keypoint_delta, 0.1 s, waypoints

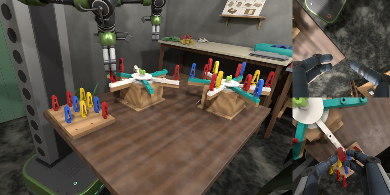R -124 201 657, 7 100 -7, 21 -8 -97, 13, tips 0 -16 143, 12 20 146, -12 7 143. L 57 148 1130, 0 100 0, -1 0 100, 37, tips 0 28 130, 12 -27 131, -12 -26 131. Base. Camera 354, 2 42 91, 100 -5 0

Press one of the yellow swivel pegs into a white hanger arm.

R495473499497502512502500489t500495502i500501500m500513503 L500500500500500504499500495t500500500i500500500m500500500 B500500500
